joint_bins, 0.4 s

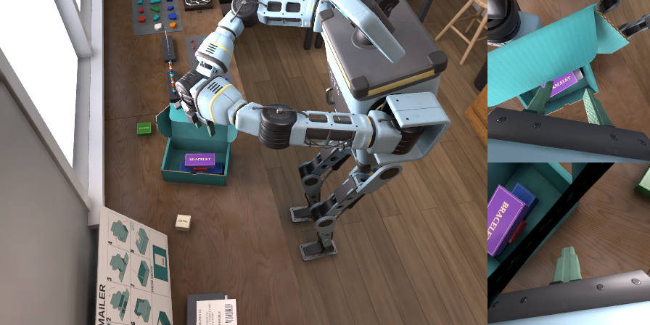R joints 105 27 -118 78 91 -42 12, 590 -145 57, 24 23 -94, 66 -75 -2, 0. L joints 110 -6 -101 47 106 -89 -89, 548 -31 200, -15 1 -99, -63 77 11, 54. Torso joints 470. Base. Camera 599 837 1252, -12 -55 -82, -98 18 3

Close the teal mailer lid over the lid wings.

128 128 128 128 128 128 128 3 134 140 122 139 135 130 126 125 128 128 128 128
